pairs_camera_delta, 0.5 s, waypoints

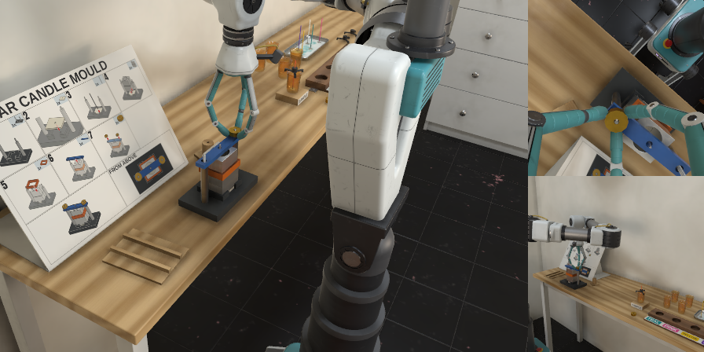R -64 -98 1115, -6 81 59, -31 54 -78, 22, tips 0 -18 199, 16 9 199, -14 9 199. Base. Camera 718, 6 -81 -59

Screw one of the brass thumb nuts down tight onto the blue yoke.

position x=+1 y=-1 z=-1 rotation rx=-0.3 ry=+10.3 rz=+7.4 grip=-15 thumb thumb_x=+0 thumb_y=+9 thumb_z=-3 index index_x=-12 index_y=-6 index_z=-5 middle middle_x=+11 middle_y=-8 middle_z=-4
